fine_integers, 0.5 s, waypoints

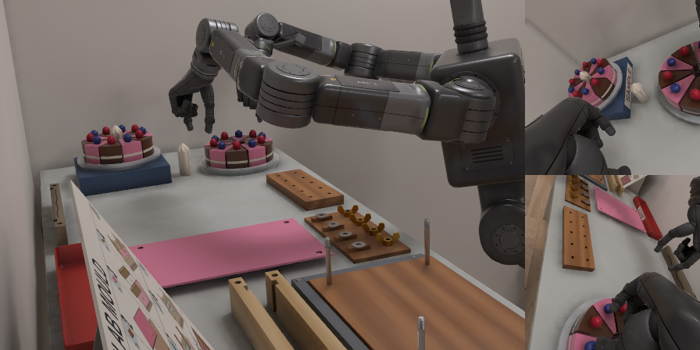R 554 -103 987, 0 0 -100, -7 100 0, 22, tips 15 21 124, 15 73 125, 7 43 74, -10 40 66, -21 39 60. L 625 124 1011, -1 0 -100, -91 42 1, 28, tips 15 -16 124, 15 -76 126, 6 -44 74, -10 -40 66, -21 -39 59. Base. Camera -24 1548 1337, 32 -90 -28, -95 -32 -7
55417,-10346,98697,-1117,31387,24,2152,1528,2144,12416,1508,7253,12491,661,4339,7432,-969,4003,6587,-2104,3950,5954,62497,12403,101054,16876,-26365,-70,2833,1482,-1624,12448,1502,-7563,12555,611,-4351,7425,-982,-4030,6624,-2080,-3877,5943,0,0,0

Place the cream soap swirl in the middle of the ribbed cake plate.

52087,-24506,101260,7219,30623,96,5089,1531,158,12422,1501,9169,12496,657,4341,7444,-974,4020,6533,-2158,3958,5895,71384,1106,96838,17976,-25725,-59,2868,1482,-1704,12448,1502,-7763,12555,628,-4359,7490,-988,-4033,6692,-2048,-3880,5945,-15,-2,-2
